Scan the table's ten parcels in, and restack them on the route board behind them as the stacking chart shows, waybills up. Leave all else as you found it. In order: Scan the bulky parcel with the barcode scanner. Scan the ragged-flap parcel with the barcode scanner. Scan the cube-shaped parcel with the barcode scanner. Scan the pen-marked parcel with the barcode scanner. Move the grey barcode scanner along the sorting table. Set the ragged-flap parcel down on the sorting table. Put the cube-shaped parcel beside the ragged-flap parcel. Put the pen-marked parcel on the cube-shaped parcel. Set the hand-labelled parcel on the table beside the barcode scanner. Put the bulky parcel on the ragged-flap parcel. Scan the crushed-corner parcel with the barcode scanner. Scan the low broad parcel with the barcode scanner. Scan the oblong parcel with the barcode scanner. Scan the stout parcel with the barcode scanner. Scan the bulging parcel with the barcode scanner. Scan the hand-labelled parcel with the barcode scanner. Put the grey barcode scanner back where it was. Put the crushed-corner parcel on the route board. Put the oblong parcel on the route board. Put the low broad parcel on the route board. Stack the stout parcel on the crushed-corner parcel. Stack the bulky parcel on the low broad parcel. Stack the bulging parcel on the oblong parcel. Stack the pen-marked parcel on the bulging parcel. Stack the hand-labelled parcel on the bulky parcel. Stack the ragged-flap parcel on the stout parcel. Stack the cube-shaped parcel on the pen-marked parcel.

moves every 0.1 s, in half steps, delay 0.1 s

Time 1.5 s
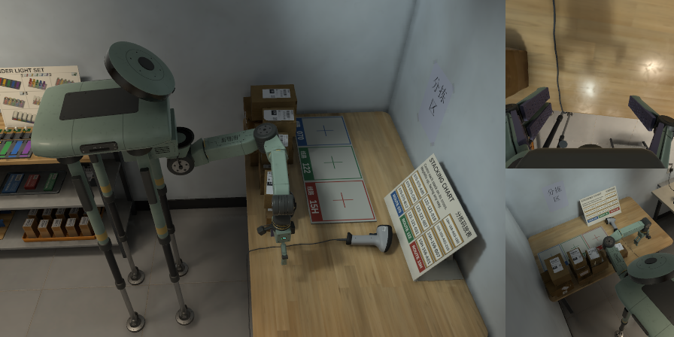C544 R523832492500600500517500401120e512773582

hold
B500498501
B502494503
B504488506
B506482510
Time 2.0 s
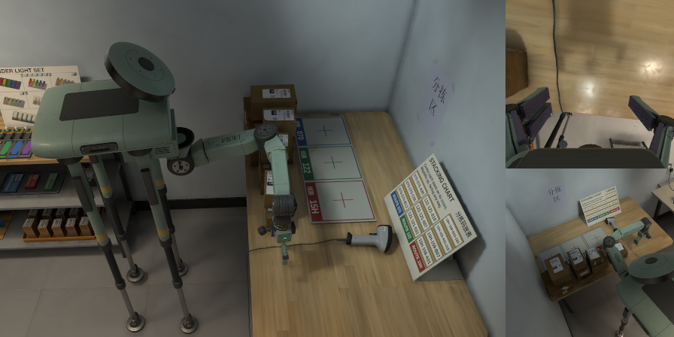C544 R524832492500600500518500402120e512773582

B507476513
B509471516
B510468518
B511464519
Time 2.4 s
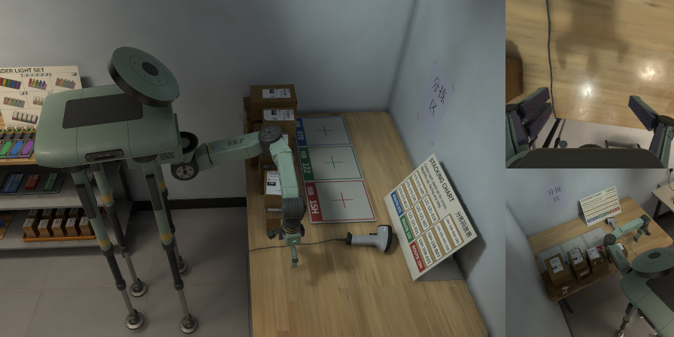C544 R532832488500600500522500402120e517773578

B512461521
B513459522
B514459523
B514459523
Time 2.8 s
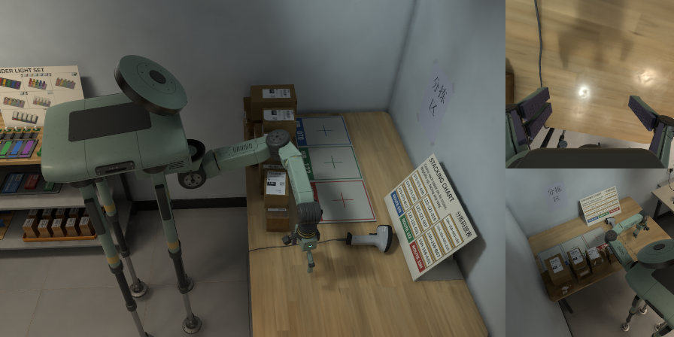C544 R546832483500600500528500404120e524773572

B513460522
B512461521
B511465519
B510468517
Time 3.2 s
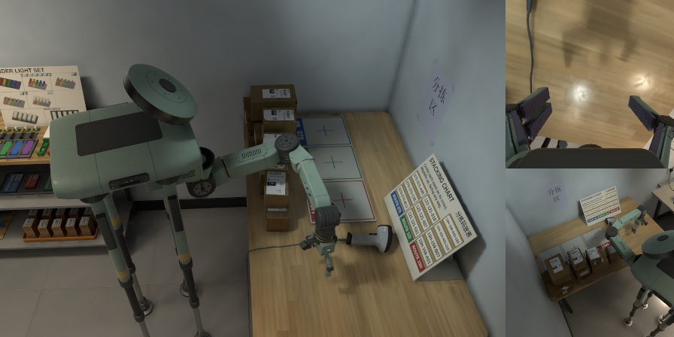C544 R560832479500600500534500406120e532773566

B508473515
B507477513
B506482510
B504488506
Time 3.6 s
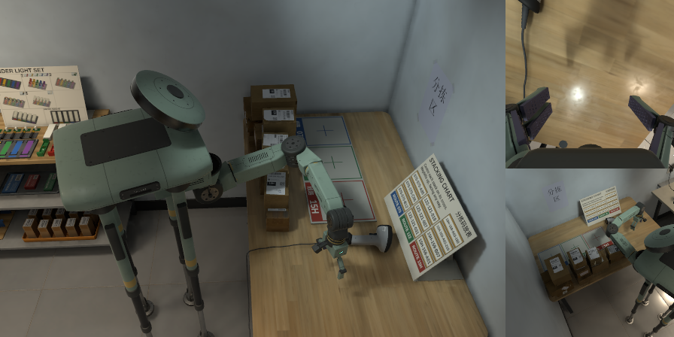C544 R569832477500600500538500408120e538773562

B501495503
hold
hold
hold
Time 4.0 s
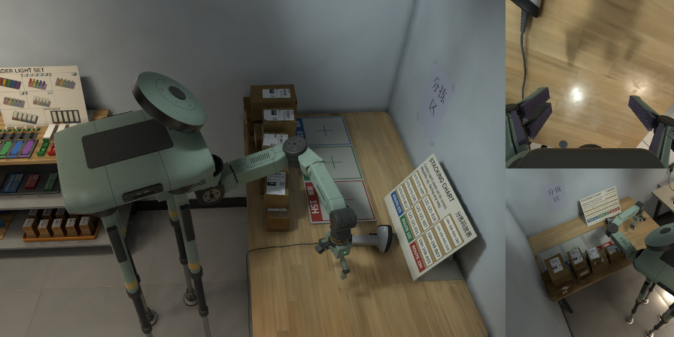C544 R570832477500600500539500408120e539773562

hold
hold
R521500519506496499500
R543502540512494497500
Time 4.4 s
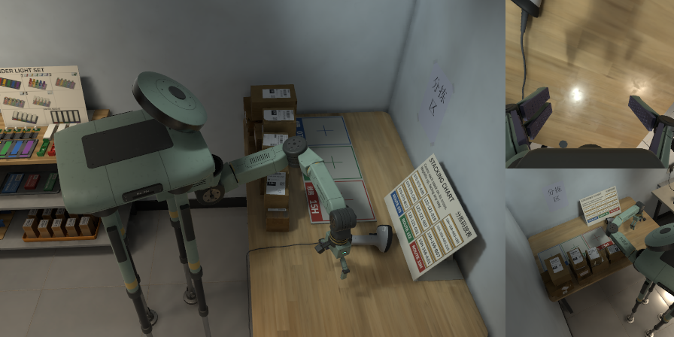C544 R571832477500600500539500408120e540773562

R563502556513498499500
R575500568509502501460
R582500576501512502460
R580500575493524503460
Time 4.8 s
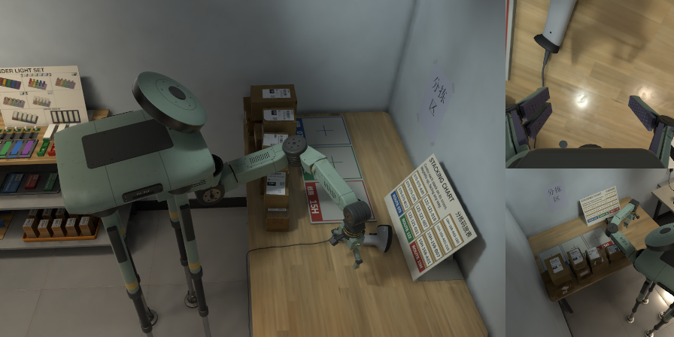C544 R587832492500600507538507408117e539774564

R582500576490532502460
R582500574492536501462
R581500572496538500500
R577498567497536497500
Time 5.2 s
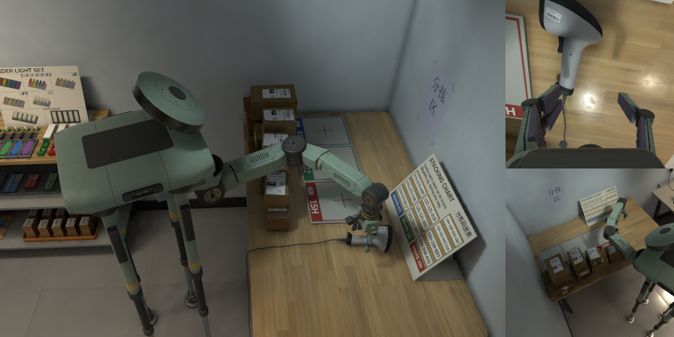C544 R603832506498600501516502401088e539777567

R564500558497530497500
R546500541499522498500
R524500520
hold
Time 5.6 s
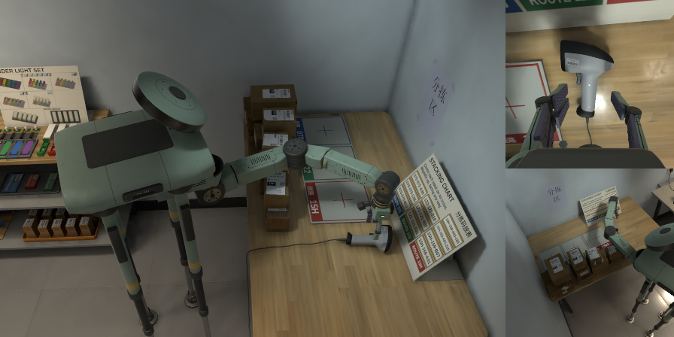C544 R616832517499600500496500400072e540780566

R500500500
hold
R502504499
R503526501
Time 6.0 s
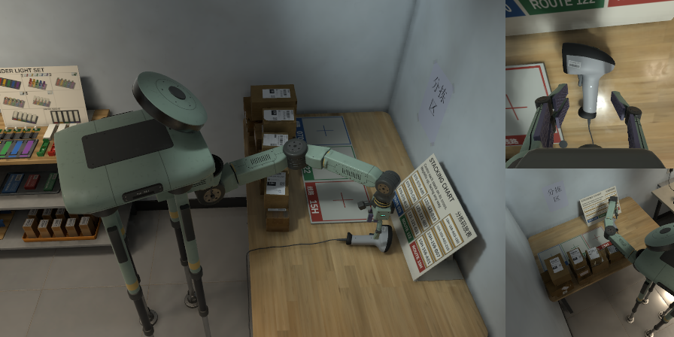C544 R616832518500600500496500400072e540780566

R503548503499500498500
R503558503
R501552502
R501544502
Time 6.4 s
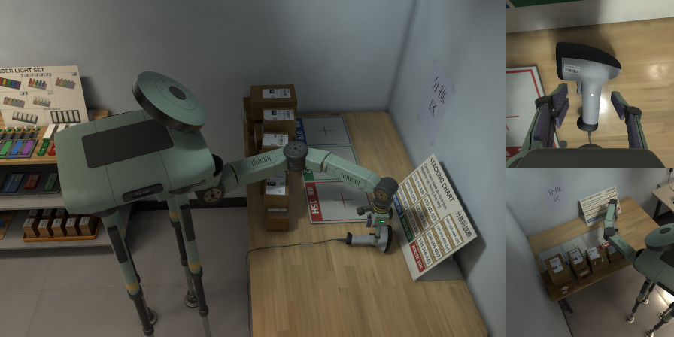C544 R616842518501600500496500400072e540784567

R501542502
R500540500
R500536500
R500520500
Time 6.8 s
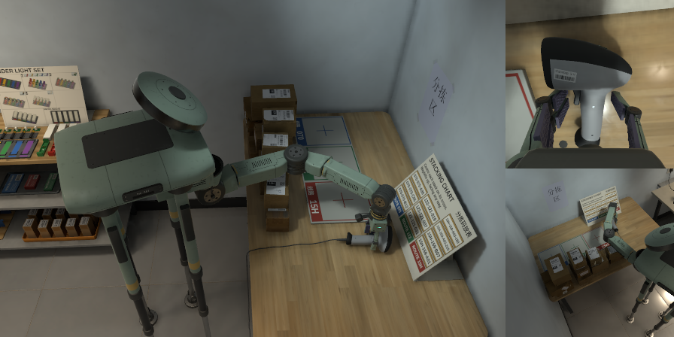C544 R616851518500600500496500400072e540788567

R500506500
hold
R500500500500500500474
hold
hold
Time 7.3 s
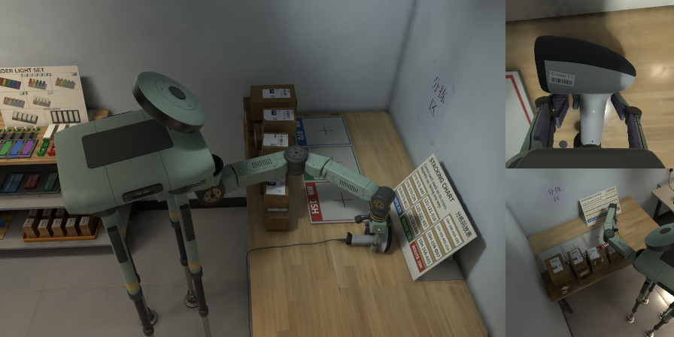C544 R617853518501600500496500400072e540790568

hold
hold
hold
hold
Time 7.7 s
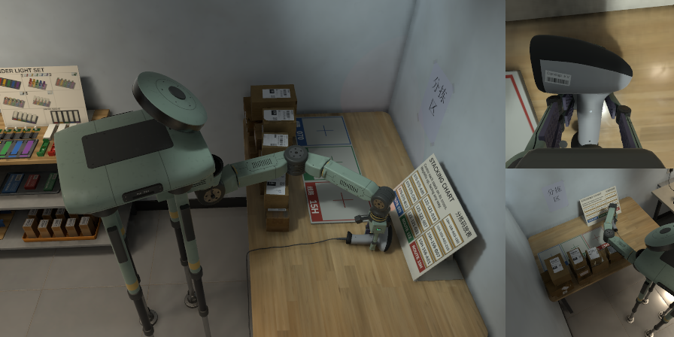C544 R616853518501600500496500400051e540790568

R500500500500500500492
hold
hold
R500500500500500500504
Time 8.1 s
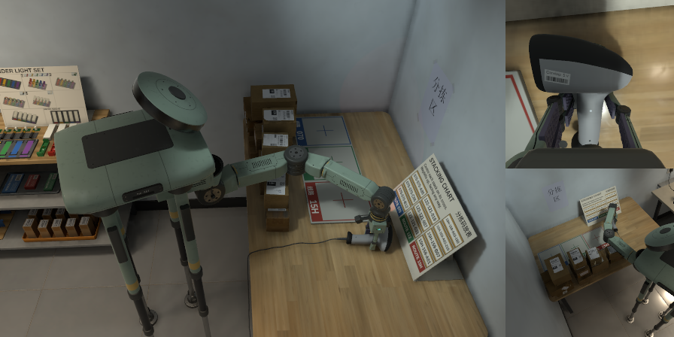C544 R617853518501600500496500400051e540790568

hold
hold
R500482500
R500462500
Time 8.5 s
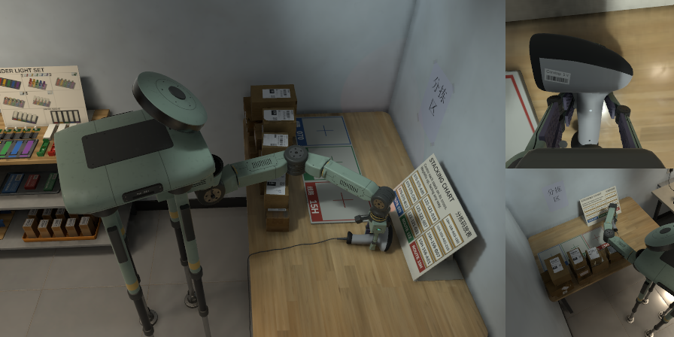C544 R616853518501600500496500400051e540789568

R500438500
R496422500
R475416498500498500500
R450420495500494500500
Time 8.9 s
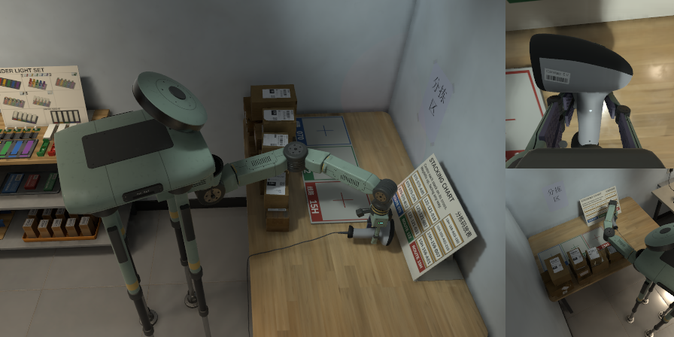C544 R616841518501600500496500400050e540784568

R424438491501490502500
R407460490501488502500
R398472489499488503500
R396474490499488503500
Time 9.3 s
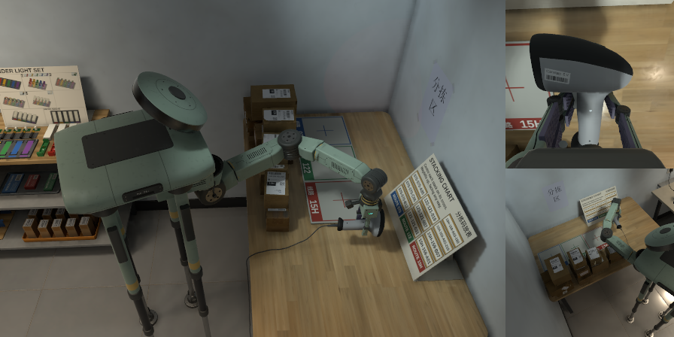C544 R601828517502600501503501400051e534775577

R396474490499488503500
R396474490499488503500
R395474488499488503500
R395474488499488503500
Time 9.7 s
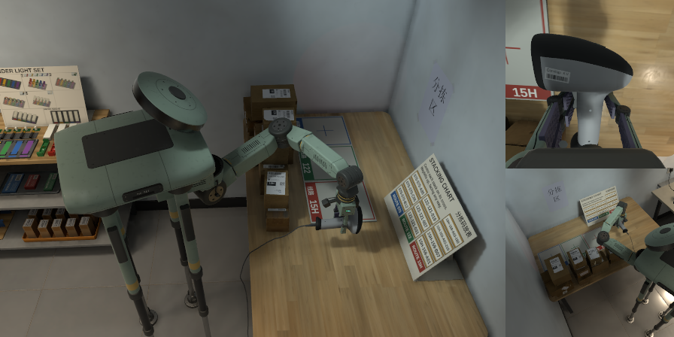C544 R579822515502600500511500401050e526770588

R395474488499488503500
R396474490499488503500
R398474489501488502500
R398474489501488502500
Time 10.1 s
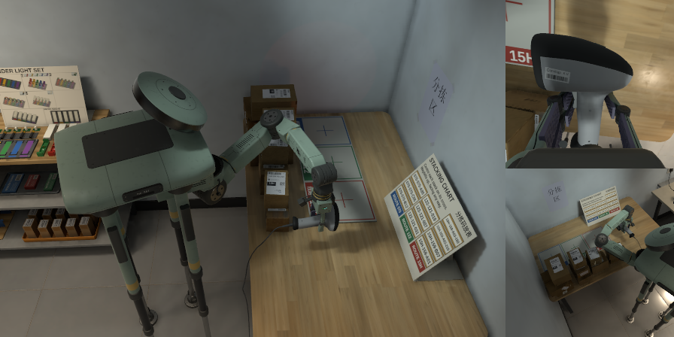C544 R556816513502600500520499402050e518765595

R397474488499488503500
R397472488500488504500e489498511
R402460490500488504500e493498505
R414448491499490503500
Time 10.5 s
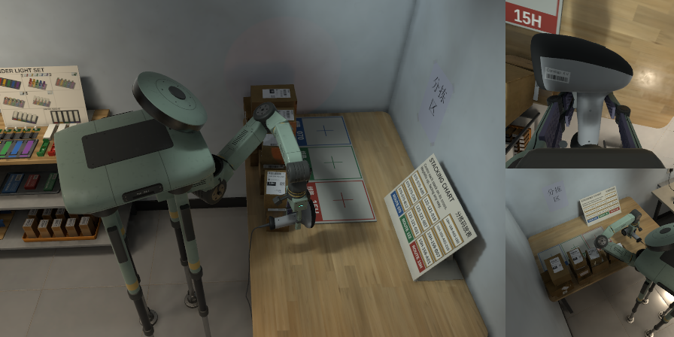C544 R534811511502600500529500404050e513760598

R434428493501492502500
R455408496501494502500
R477400497
R492400497
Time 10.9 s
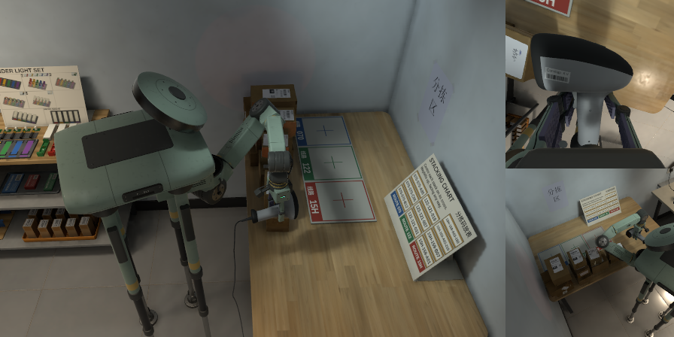C544 R519796509502600501535500406050e509753597

R499418498
R500440500
R500468500
R499488498
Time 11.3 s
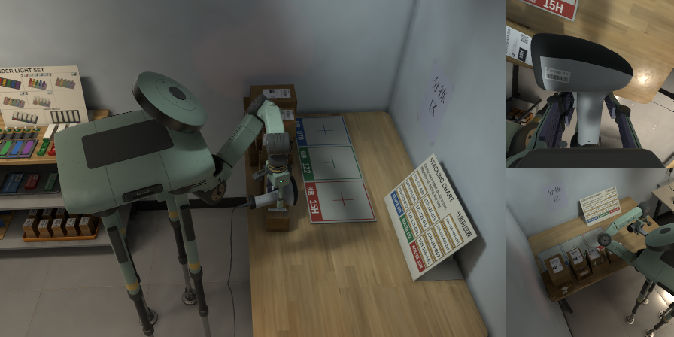C544 R518778509501600500535500406051e508747594

hold
hold
hold
B499504507
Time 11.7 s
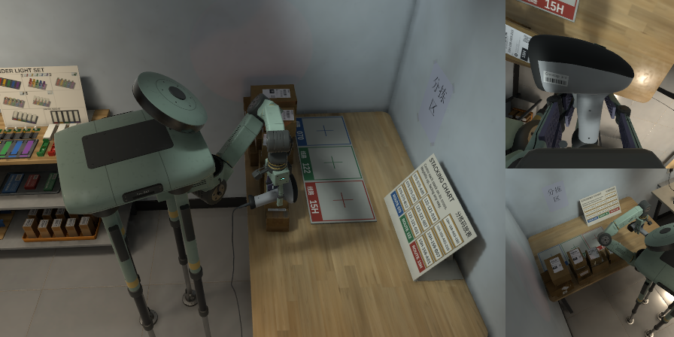C544 R518777509501600500535500406051e508746593

B497509520
B494516535
B491521546
B489525556
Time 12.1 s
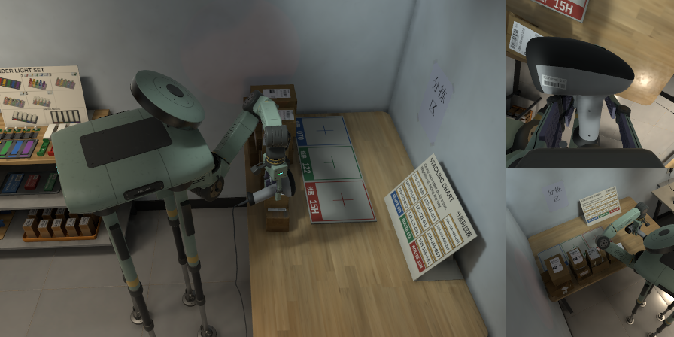C544 R516777518501600501541500409051e501746602

B488528564
B487530570
R499498503 B487531570
B487531571
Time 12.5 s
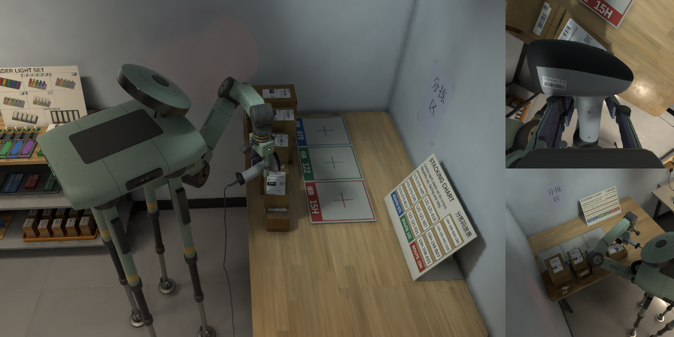C544 R504777548501600500557500418051e473747627

B488529567
B489526559
B491521548
B493516536
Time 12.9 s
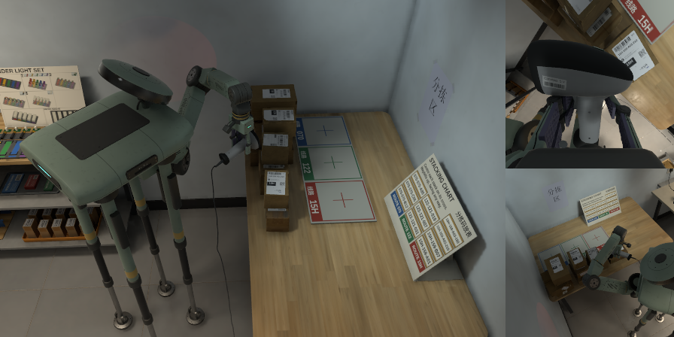C544 R485777577501600500572500431051e439747649

B496510523
B499504510
hold
hold
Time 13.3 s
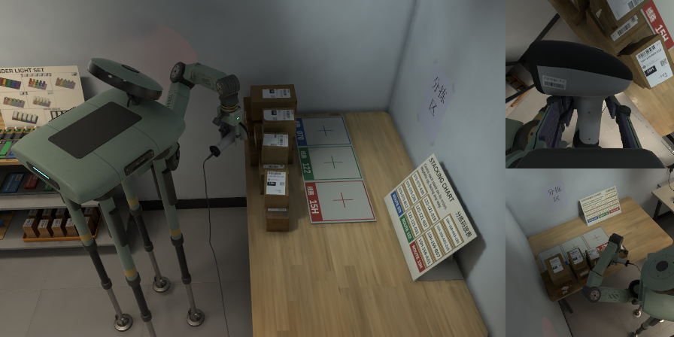C544 R476777587501600500577500437051e425747655

hold
hold
hold
hold
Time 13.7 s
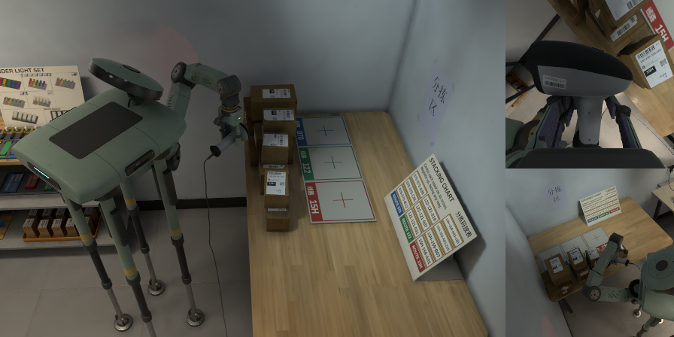C544 R477777587500600501577500437051e426747654

R507494517496506495500
R515490535489514489500
R523486553483518486500
R528482564480522483500e480572539
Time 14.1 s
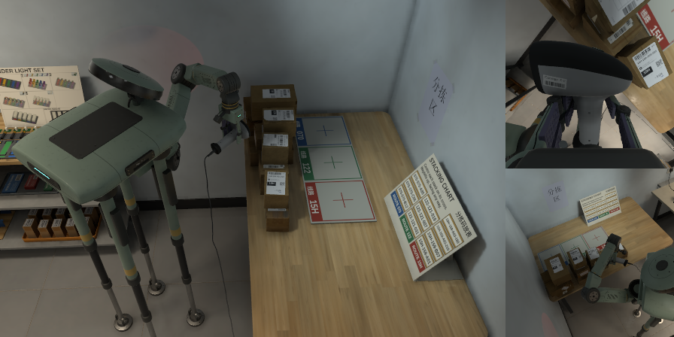C544 R479776590504600497574495433051e425751657

R529480568480526483500e464558533
R527480569481526480500e449536522
R527480569481526480500e444528517
R527480569481526480500e451522512
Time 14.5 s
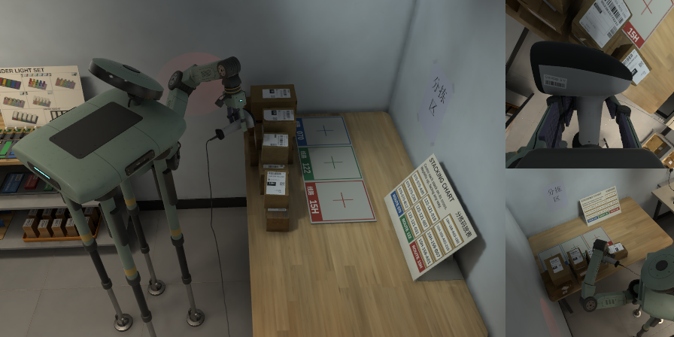C544 R485772604515597479559474423051e418764665

R529480568479524481500e458520509
R529480568481524480500e478528509
R528480566481524480500e498532510
R528480566481526480500e501524506
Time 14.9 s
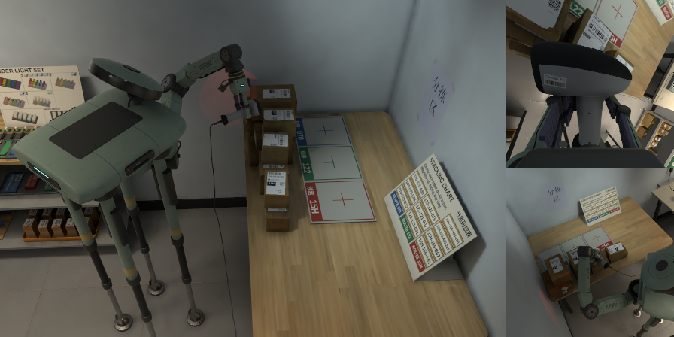C544 R491768619523589460538454420051e410769667

R528480566479526481500e513524505
R527478569479526481500
R526480567481524482500
R526482561481522482500
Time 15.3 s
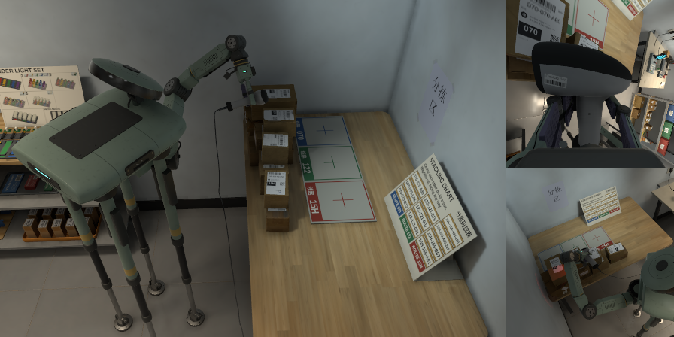C544 R497763634526577442514437423051e414776669

R521484550485520485500
R515490535489514489500
R508494518495508493500
hold
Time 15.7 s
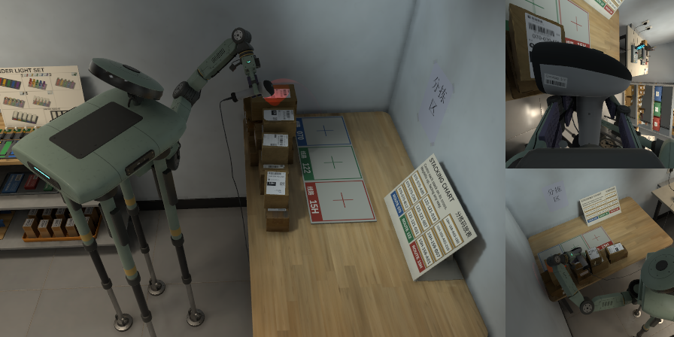C544 R502760646524566429495428431051e423780668

hold
hold
hold
hold
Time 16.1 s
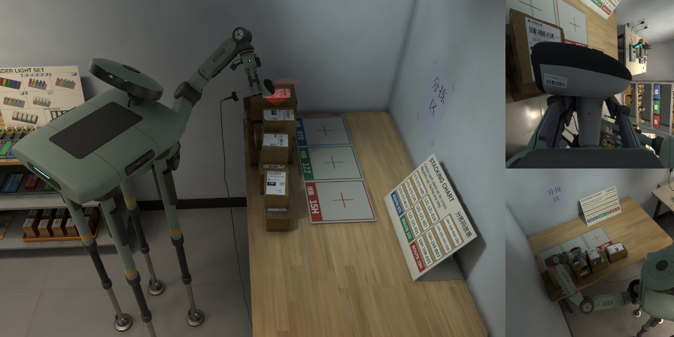C544 R502760646524566429495428431051e423780668

R502496499
hold
hold
hold
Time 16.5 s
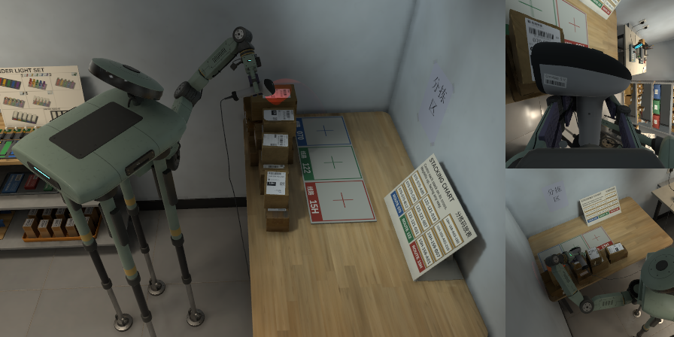C544 R502760646524566429495428431051e423779668

R516496502
R532492508
R541492511
R543492510
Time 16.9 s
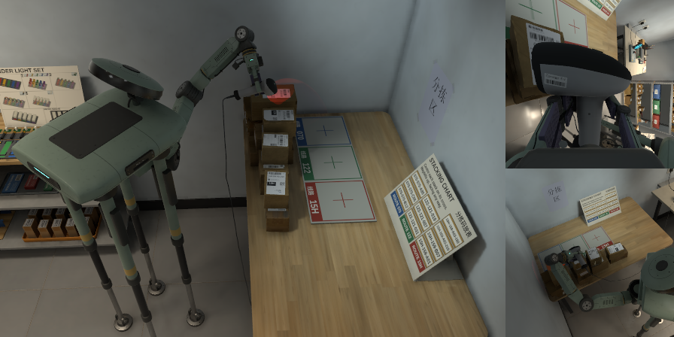C544 R505759647524566429494428431051e427778667

R543490510500500500500
R543490510
R540492511
R533494510
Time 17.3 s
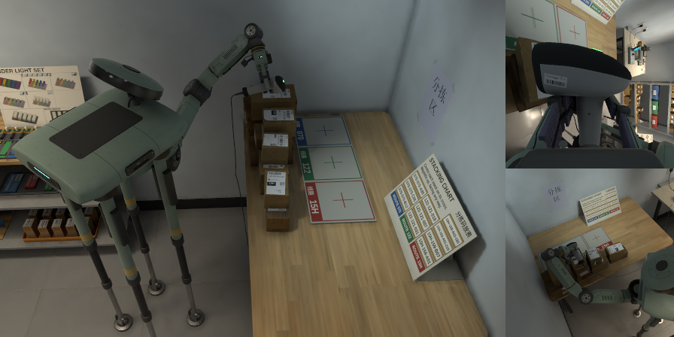C544 R515757649524566428495427432051e436773663

R519496505
hold
hold
hold
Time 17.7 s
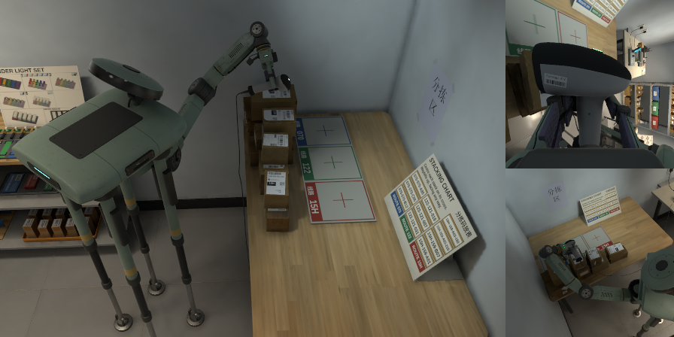C544 R520756651524566429495428431051e441770661

hold
R502508499507496506500
R504516498515492511500e488486498
R506522498523488512500e485480500
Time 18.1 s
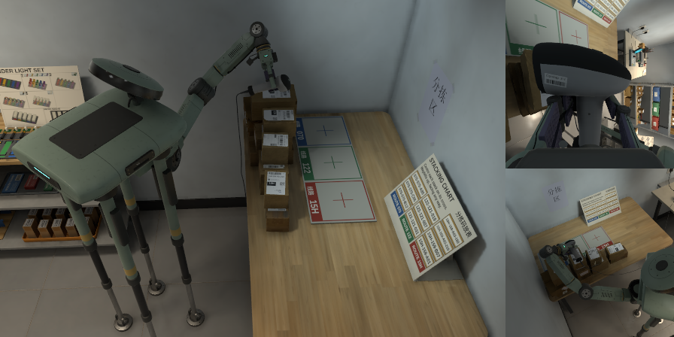C544 R520758650524569432498430429051e440769661

R506526498528486514500
R505530496529486518500
R506530498529486518500
R506532498531484517500
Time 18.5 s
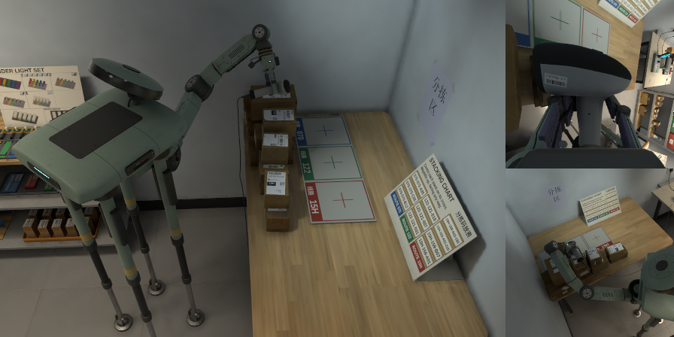C544 R521763650522582447511444418051e438766660

R506530498529484518500
R506530498529486518500
R507530497531486517500
R507530497531486517500
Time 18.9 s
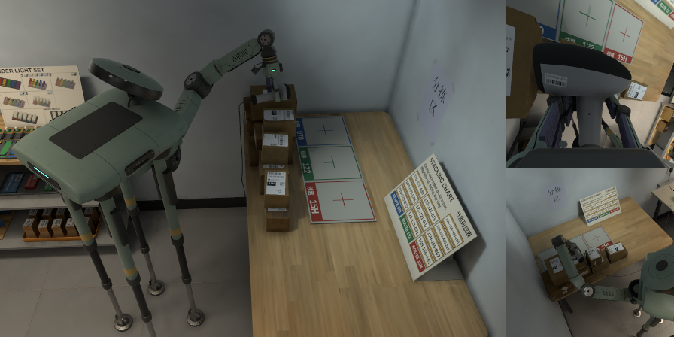C544 R522770649515594469527466410051e438761659

R505528496529486516500
R505528496527486517500
R506528498525488513500
R504532498517492508500
